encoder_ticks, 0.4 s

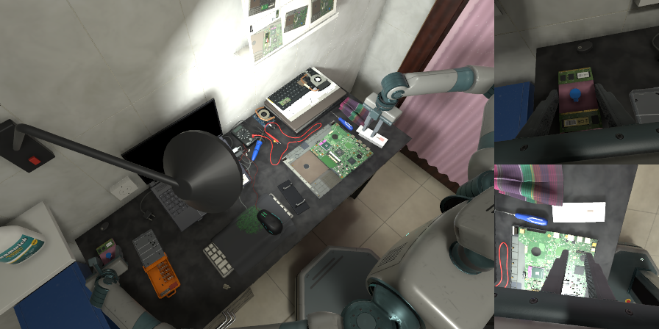R joints 92 72 -94 124 89 -88 -37, 467 -388 134, -1 0 -100, -100 0 1, 30. L joints 62 58 -72 42 110 -35 -36, 784 710 20, 71 -3 -71, -4 -100 0, 69. Torso joints 639. Base. Camera 243 392 1131, 39 -27 -88, -64 -76 -5
3093,2866,977,3464,3065,1049,1624,30,2754,2707,1231,2521,3304,1653,1635,69,639,0,0,2048

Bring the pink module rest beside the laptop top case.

3093,2866,977,3464,3064,1050,1624,30,2796,2731,1181,2559,3302,1650,1674,59,640,0,0,2048
